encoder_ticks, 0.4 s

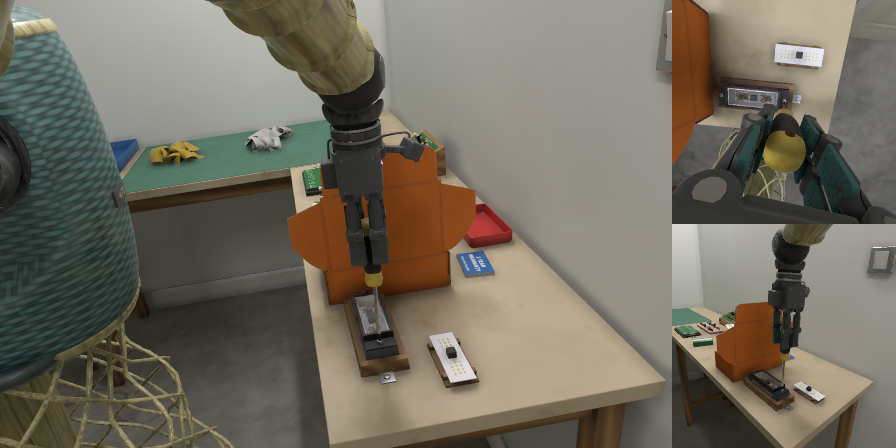R joints 132 46 46 130 -74 -64 -98, 558 -175 214, 1 1 -100, -22 -98 -2, 31. Torso joints 658. Camera 456 -809 549, 9 90 -42, 98 -15 -12
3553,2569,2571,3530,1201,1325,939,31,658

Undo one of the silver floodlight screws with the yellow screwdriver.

3575,2556,2553,3528,1222,1332,1111,21,658
